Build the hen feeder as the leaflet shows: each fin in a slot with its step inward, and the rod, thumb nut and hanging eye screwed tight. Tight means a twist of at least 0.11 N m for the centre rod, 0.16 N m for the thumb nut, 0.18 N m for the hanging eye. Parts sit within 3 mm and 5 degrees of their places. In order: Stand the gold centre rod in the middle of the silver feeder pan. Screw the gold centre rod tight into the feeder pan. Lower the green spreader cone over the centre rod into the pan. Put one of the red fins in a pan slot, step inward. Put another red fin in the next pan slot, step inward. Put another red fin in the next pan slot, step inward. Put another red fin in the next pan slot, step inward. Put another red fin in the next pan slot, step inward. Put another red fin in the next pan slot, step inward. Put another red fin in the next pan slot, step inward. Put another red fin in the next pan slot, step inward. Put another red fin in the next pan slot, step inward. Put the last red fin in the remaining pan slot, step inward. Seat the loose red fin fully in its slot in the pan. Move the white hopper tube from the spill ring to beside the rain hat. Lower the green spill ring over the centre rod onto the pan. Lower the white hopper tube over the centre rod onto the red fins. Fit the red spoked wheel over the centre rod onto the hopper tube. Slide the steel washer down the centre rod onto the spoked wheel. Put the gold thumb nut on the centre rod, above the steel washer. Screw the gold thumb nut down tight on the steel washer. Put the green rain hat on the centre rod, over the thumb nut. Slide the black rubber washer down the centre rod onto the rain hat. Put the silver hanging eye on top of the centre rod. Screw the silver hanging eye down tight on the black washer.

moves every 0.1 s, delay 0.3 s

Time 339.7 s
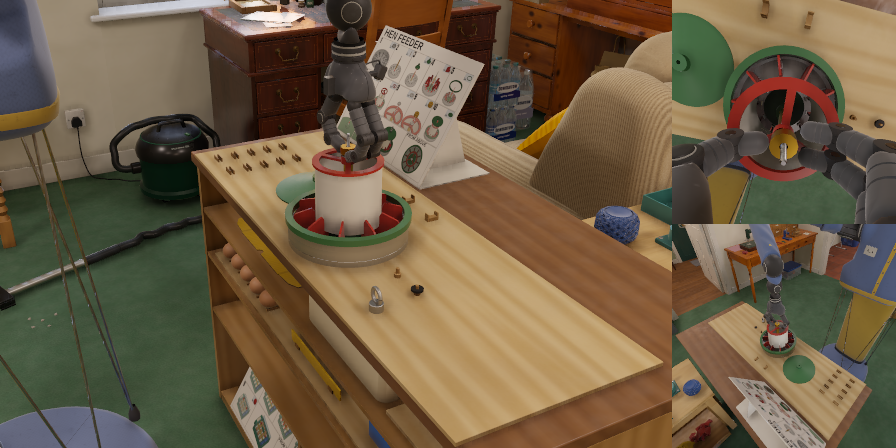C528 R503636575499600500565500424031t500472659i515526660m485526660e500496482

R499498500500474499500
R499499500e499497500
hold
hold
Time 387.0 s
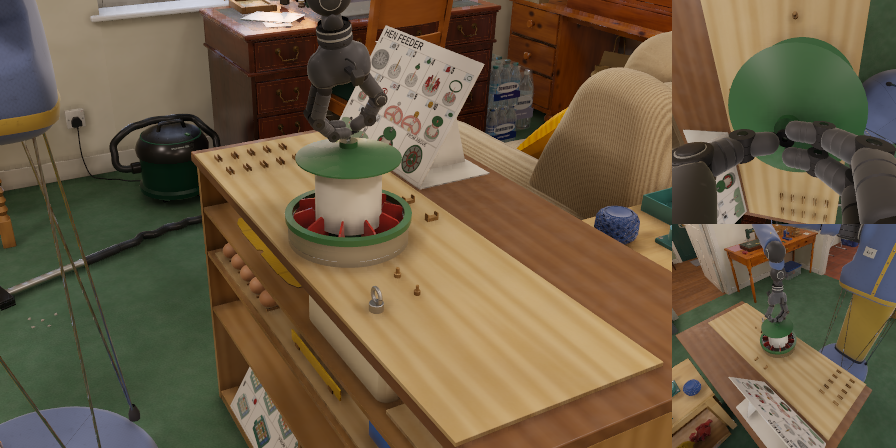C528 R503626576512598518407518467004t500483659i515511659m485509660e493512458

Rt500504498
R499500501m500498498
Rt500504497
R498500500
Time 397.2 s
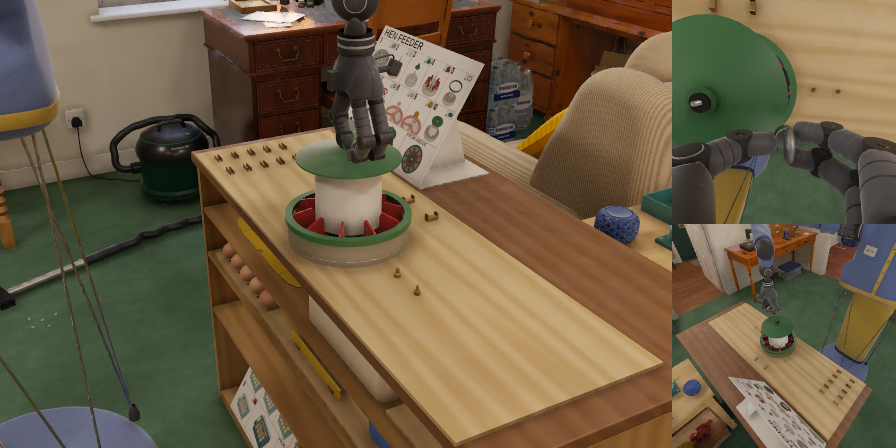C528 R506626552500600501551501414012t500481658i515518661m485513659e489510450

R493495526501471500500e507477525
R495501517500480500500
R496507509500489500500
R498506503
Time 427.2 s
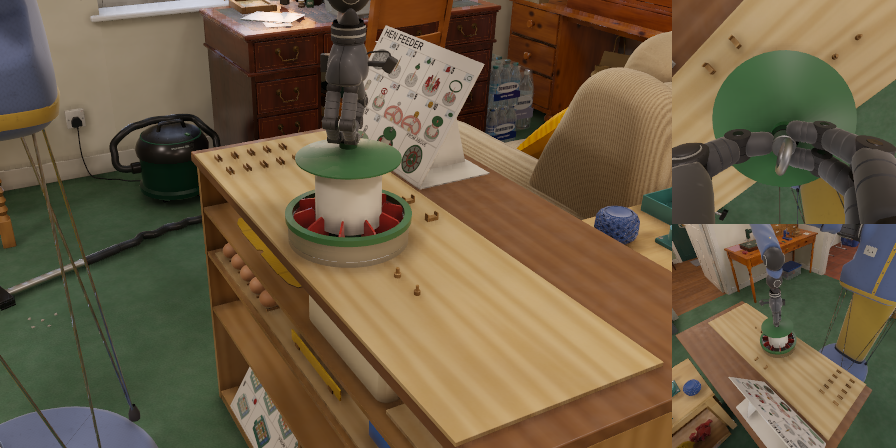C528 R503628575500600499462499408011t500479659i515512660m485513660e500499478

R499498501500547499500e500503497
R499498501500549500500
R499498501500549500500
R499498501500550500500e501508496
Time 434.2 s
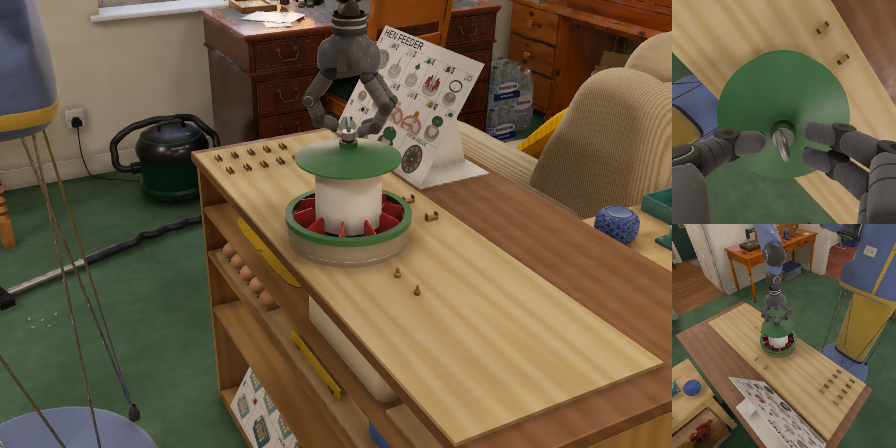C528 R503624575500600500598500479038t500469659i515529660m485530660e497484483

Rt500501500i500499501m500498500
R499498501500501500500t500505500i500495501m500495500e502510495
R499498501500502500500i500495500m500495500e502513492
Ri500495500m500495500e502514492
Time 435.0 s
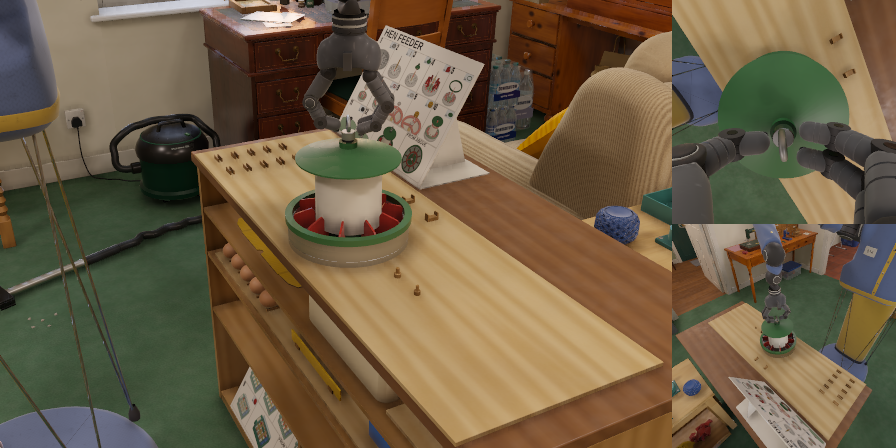C528 R503624575499600500600501490028t500474659i515524660m485524660e497487481

R499499500499502500500t500504500i500495500m500495500
R498499500t500504500i500495500m500495500
R498498500500502500500t500504500i500495500m500495500
Rt500504500i500495500m500495500
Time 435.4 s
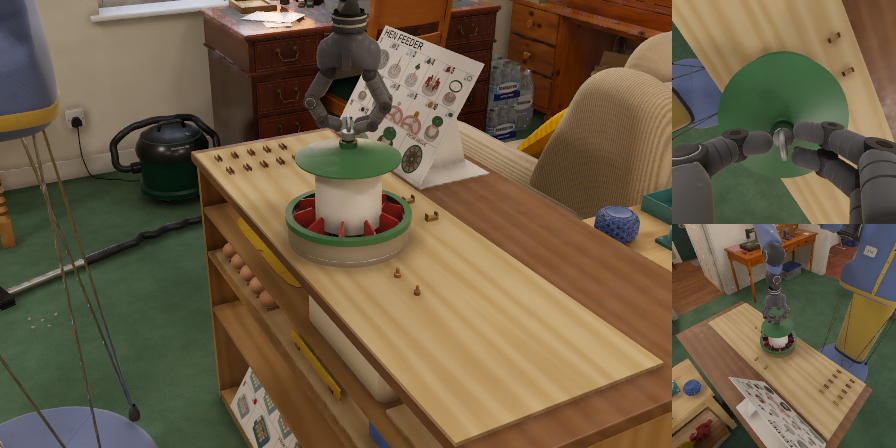C528 R504624575500600500599500488018t500477659i515518660m485518660e497487480

R499498500500502500500t500499500i500495500m500500499
R499498501500502500500t500498499i500495499
R498498501500506499500t500502499i500498499m500497499
R498498501500513499500t500509496i500496497m500492497
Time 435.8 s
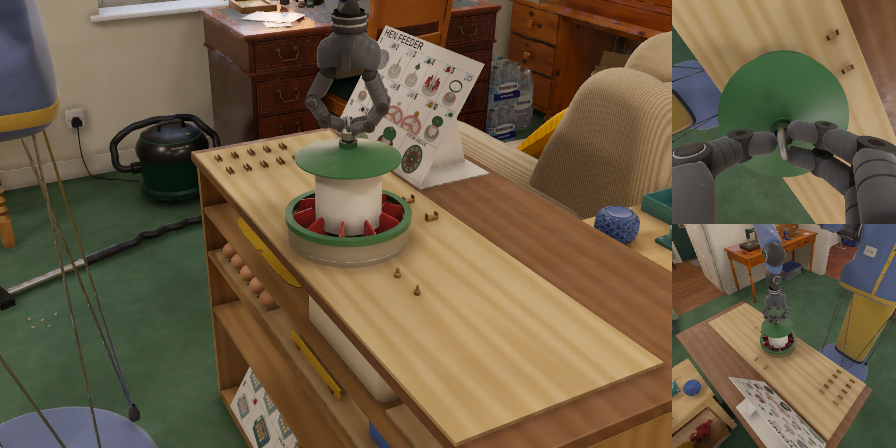C528 R503624575500600500599500485009t500482659i515512660m485514661e497487480

R498499501500528500500t500513493i500493495m500489495
R498499501500542500500t500512493i500492495m500488494
R498499501500549500500t500511494i500491495m500488494e502510496
R498499501500550499500
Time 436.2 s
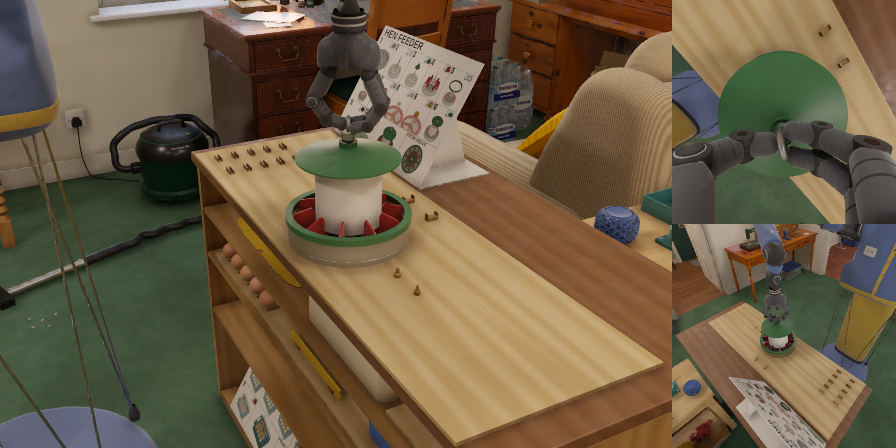C528 R504623575500600500596500471003t500485657i515508659m485513660e497488480

R498499501500549499500m500490495e501507497
R498499501500550500500i500490495
R499499501500550500500
R499499501499550500500e502507499
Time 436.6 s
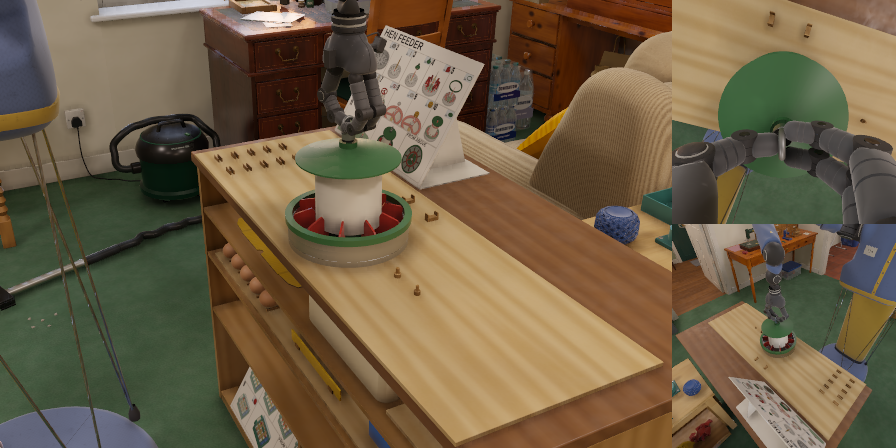C528 R503624575500600500554500416001t500486657i515509659m485510660e498492478

R499499502499550500500
R499499502499550500500
R500499502500549500500e501507498
R500499501500547500500
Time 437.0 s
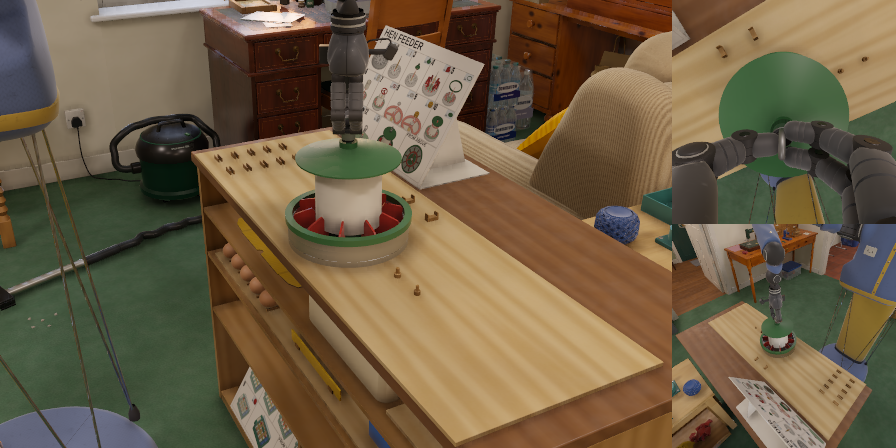C528 R503624575500600500493500400001t500486657i515509659m485510660e498494477

R500499501499547500500e500498502
R500499501499548500500
R500499501500549500500e500502500
R501499501500549500500
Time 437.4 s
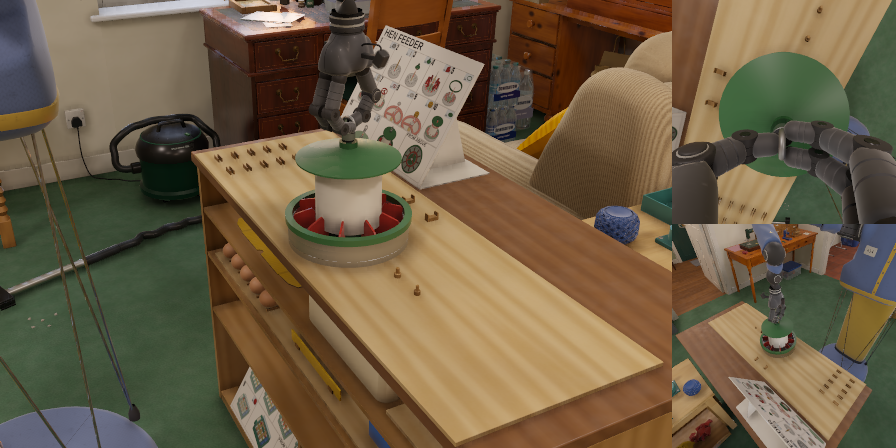C528 R503624575501600500424500435001t500486657i515509659m485510660e499497476

R501499501500550500500
R501499500501550500500e500508495
R501499500501550500500
R500499500500550501500
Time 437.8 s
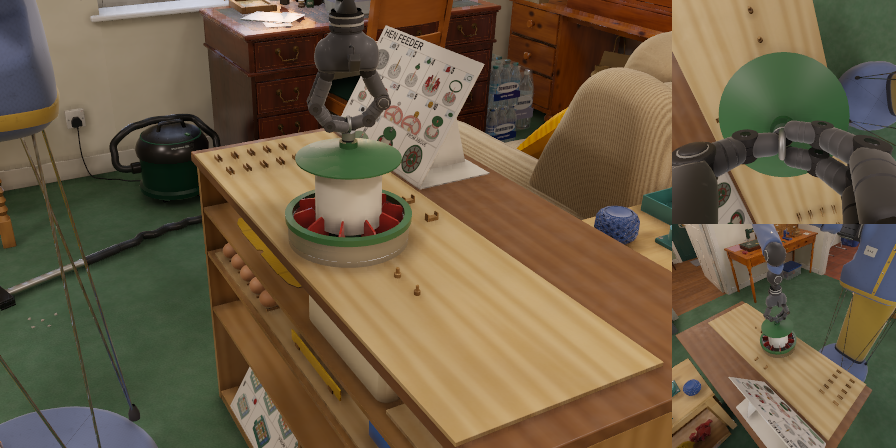C528 R503624575501600499400501500001t500487657i515509659m485510660e499497477

R500499500500549501500e501509495
R500499500501543500500
R500499499501533500500
R500499499501528500500e498503495
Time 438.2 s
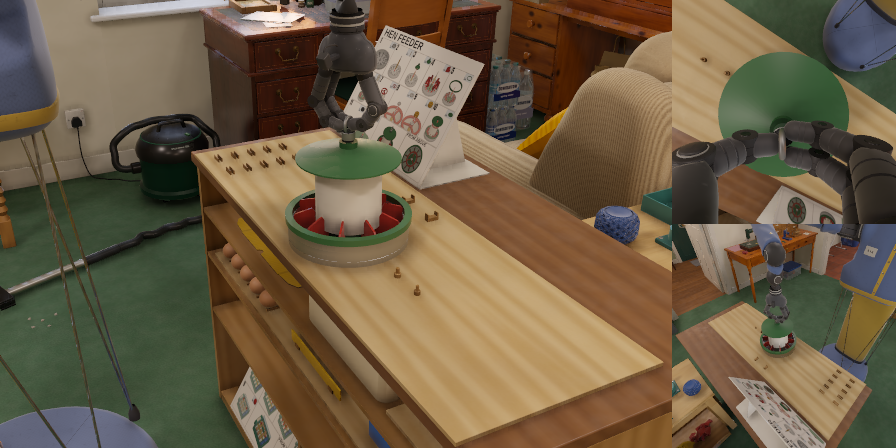C528 R503624576500600499426501567001t500487657i515509659m485510660e499500477

R500499499500526500500
R499499499500525500500
R499499499500526500500
R499499499501526500500
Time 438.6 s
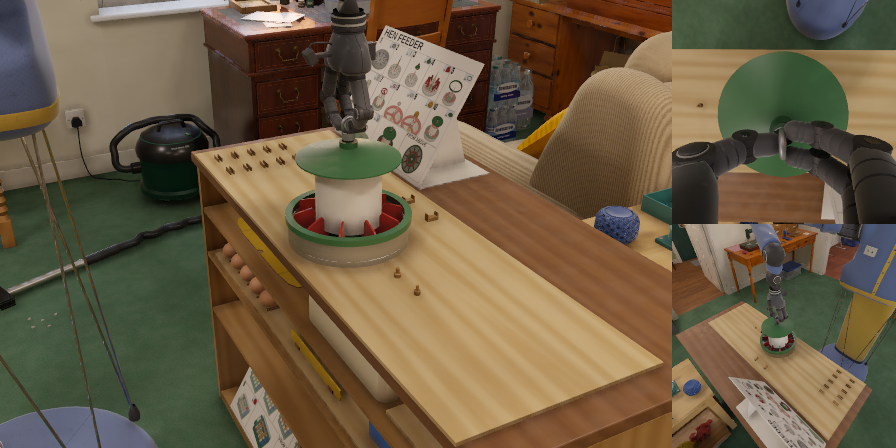C528 R503624576500600499465501594001t500487657i515509659m485511660e499501476

R499499499501526499500e498498496
R499499499501526499500
R499499500500526500500e500501498
R499499499500521500500
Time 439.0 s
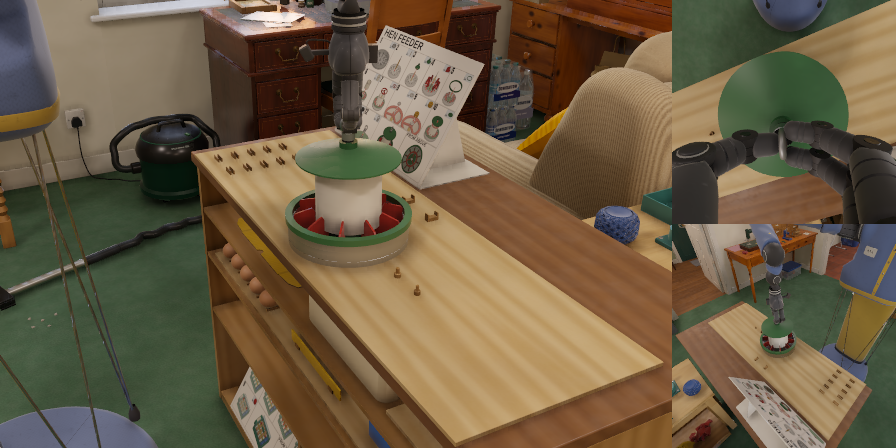C528 R503624576500600499502501600001t500486657i515509659m485511660e500503475

R498500500500514500500
R498499499501510500500
R498499499501509500500
R498499499501508499500
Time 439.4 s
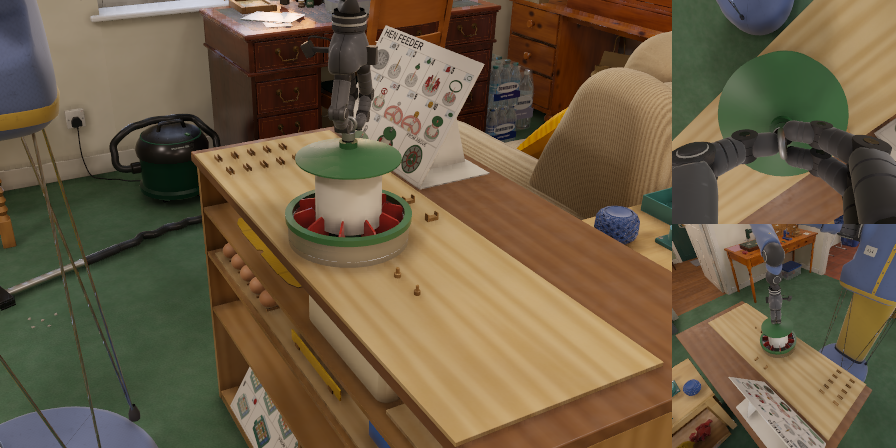C528 R504624575500600499534501594002t500486658i515508659m485512661e500502476

R498499500500508499500e499499497
R498499500500509500500
R498499500500509500500
R498500500500509500500
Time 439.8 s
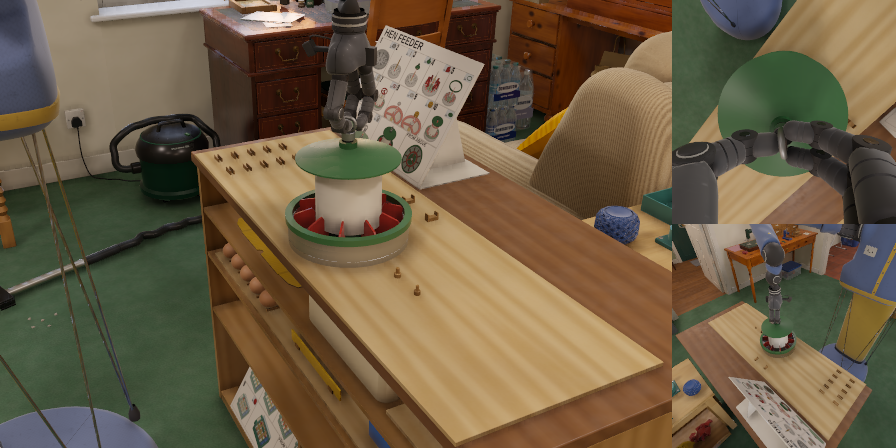C528 R504624575500600499545501589002t500486658i515508659m485512661e499503475

R498499500500509499500
R498499500501509499500
R498500500501509499500
R498498500500499500500
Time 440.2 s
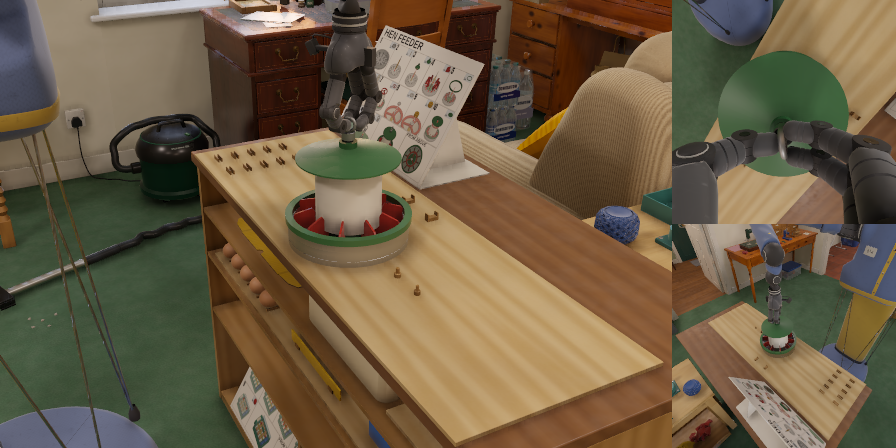C528 R504624575499600499556502583002t500486658i515508659m485512661e500502476

hold
hold
hold
hold
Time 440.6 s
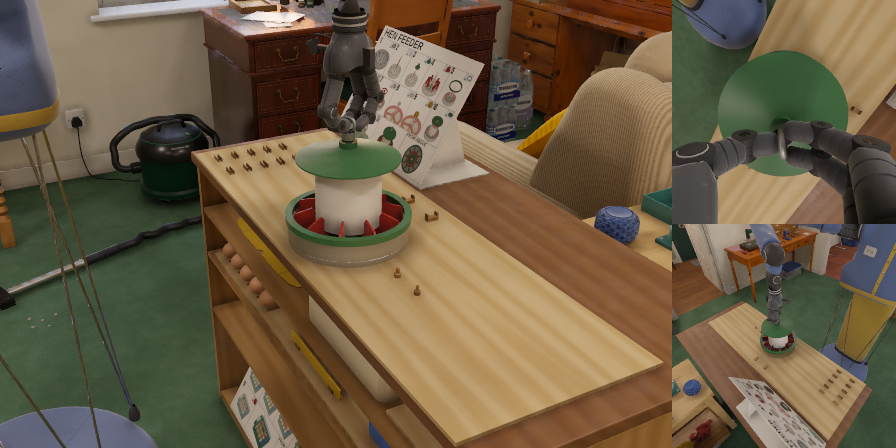C528 R504624575499600499559501580002t500486658i515508659m485512661e500503475

R498499500500511499500e498488502
R498499500500521499500e498485504
R498499501500517499500
hold
hold
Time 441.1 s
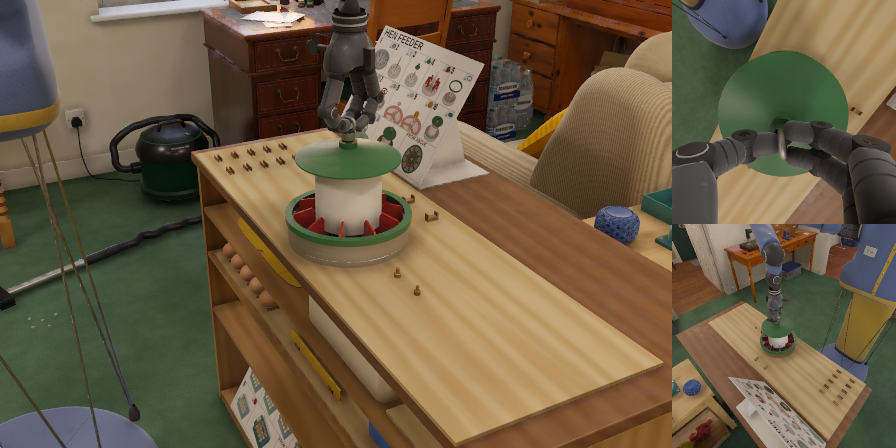C528 R504624575500600499563501577002t500486658i515508659m485512661e499501476

hold
Rt500506497i500495497m500493497
Rt500499500i500499500m500499500
Rt500498500i500502500m500501500
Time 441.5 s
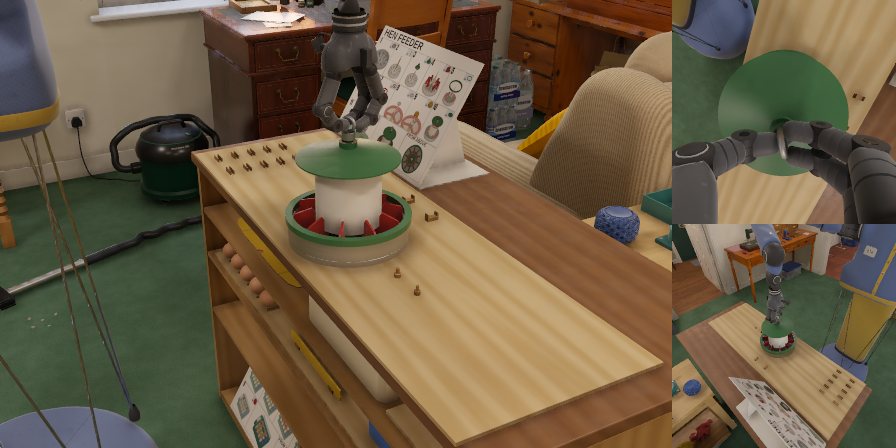C528 R504624575500600498574501567002t500486658i515508659m485513661e499498477

R498497500t500497500i500503500m500503500
R498490500t500496500i500505500m500504499
R498482500t500493500i500511500m500507499
R498475500t500486500i500516500m500515498
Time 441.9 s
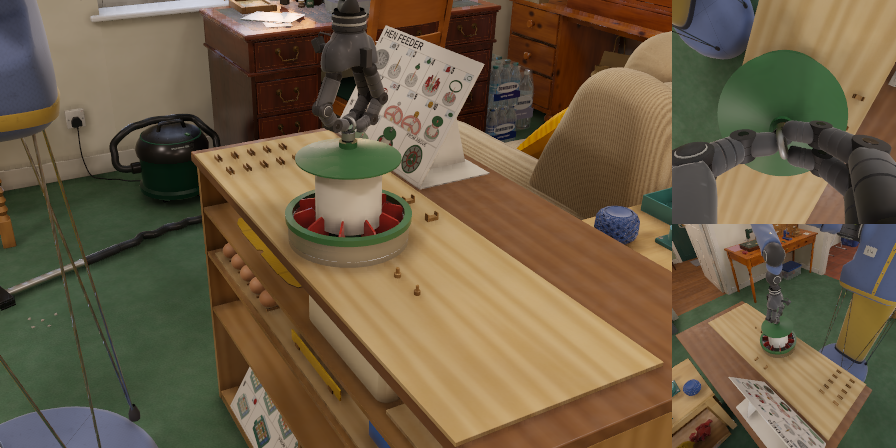C528 R504624576500600499574501567005t500484658i515508659m485514662e499498477

R497471500t500482503i500522502m500518501
R494473499500498500500t500487502e494486495
R491476498499497500500e493479496
R486481495499495500500e491475496
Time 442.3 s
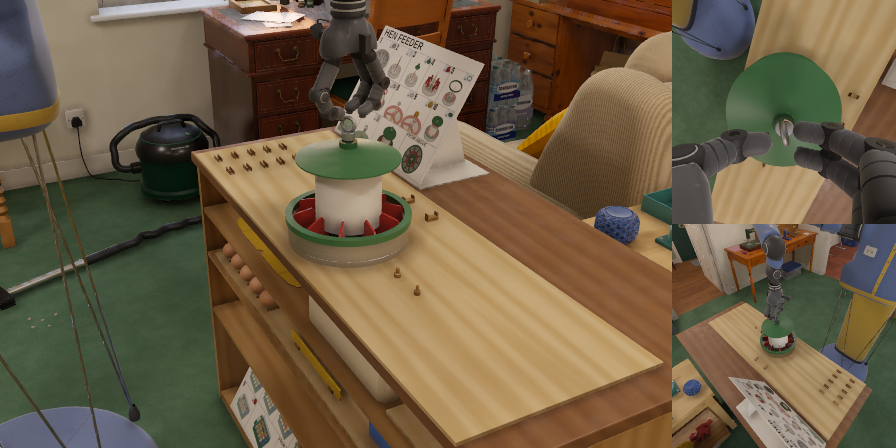C528 R503616575500600499574501567028t500473658i515522659m485525660e498496475

R481483494500494500500e490480493
R474483490500492501500e490488487
R468482487500489501500e490493484
R463481486499487500500e491494483
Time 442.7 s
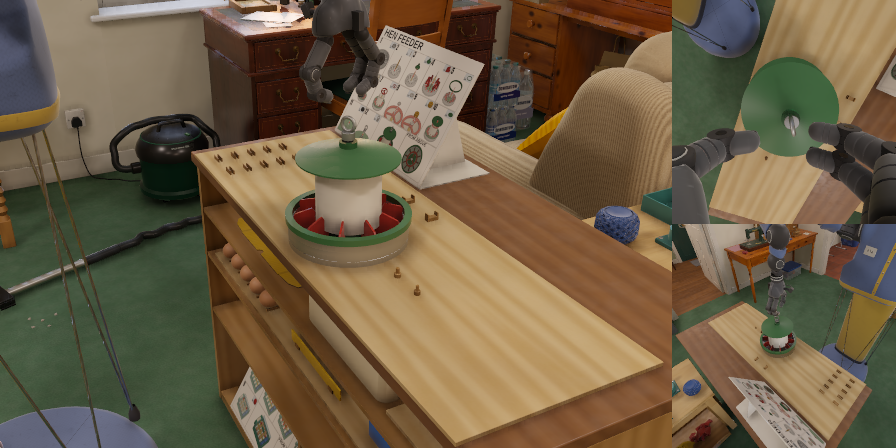C528 R499607574501600499570500571049t500463660i515535661m485535662e495487474

R462481486499487500500e490492484
R468484489499490501500e491493486
R477489492499493501500e494497489
R488494497500496501500e496500493
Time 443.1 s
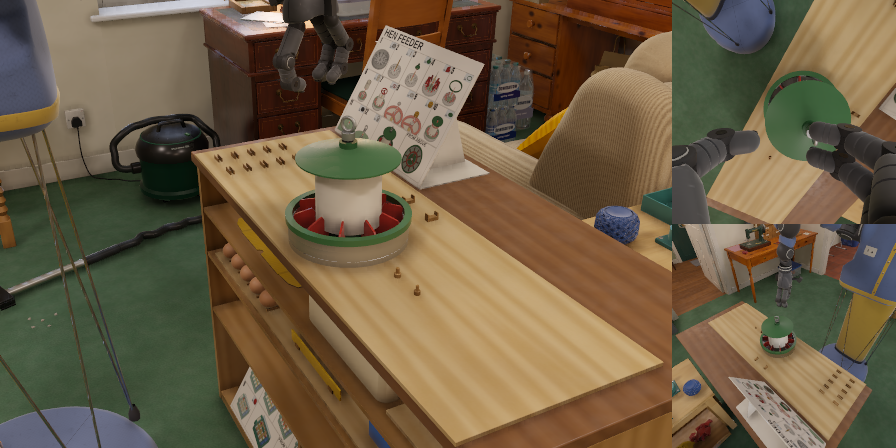C528 R488601569501600499560500580050t500463660i515535661m485536662e490482468

Re498502495
hold
hold
hold
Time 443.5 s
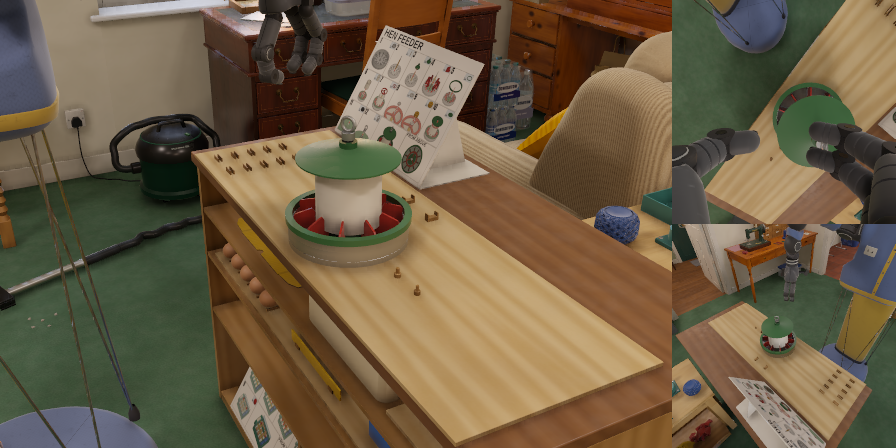C528 R478596565501600499550500587050t500463660i515535661m485536662e488479465

hold
hold
hold
hold
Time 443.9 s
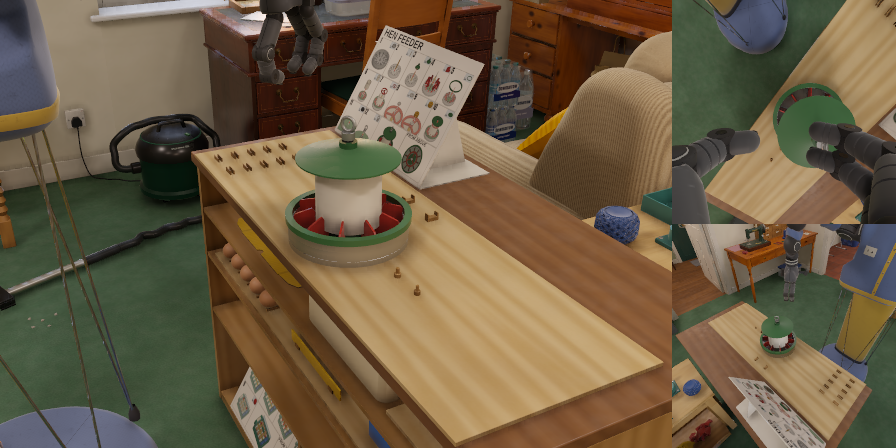C528 R478596565500600499550501586050t500463660i515535661m485536662e487479465

hold
hold
hold
hold
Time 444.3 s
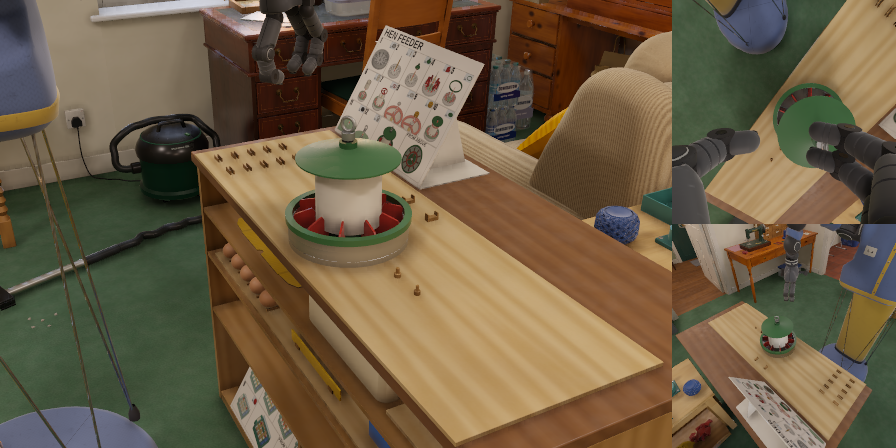C528 R478596565500600499550501586050t500463660i515535661m485536662e488479465

hold
hold
hold
hold
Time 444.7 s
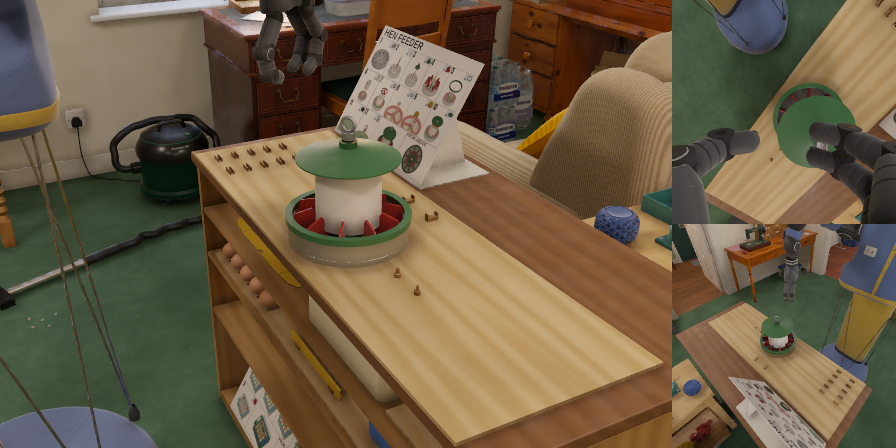C528 R478596565500600499550501586050t500463660i515535661m485536662e488479465

done
